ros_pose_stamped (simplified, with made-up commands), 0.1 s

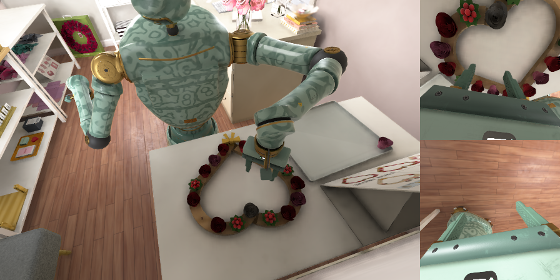R -88 -485 698, -17 -6 -98, -93 -32 18, 110. L 561 176 875, -1 0 -100, -62 -79 0, 63. Base. Camera 833 1 1398, -63 8 -77, 20 98 -6
right_pose: {position: {x: -0.0882, y: -0.4854, z: 0.6979}, orientation: {x: 0.812, y: -0.576, z: -0.054, w: 0.076}}
right_gripper: {position: 0.1100}
left_pose: {position: {x: 0.5610, y: 0.1760, z: 0.8753}, orientation: {x: 0.945, y: -0.326, z: -0.003, w: 0.002}}
left_gripper: {position: 0.0626}
base: {forward: 0.0000, left: 0.0000, turn_left: 0.000}

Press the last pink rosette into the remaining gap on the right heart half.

left_pose: {position: {x: 0.5560, y: 0.2303, z: 0.8747}, orientation: {x: 0.954, y: -0.301, z: -0.007, w: 0.001}}
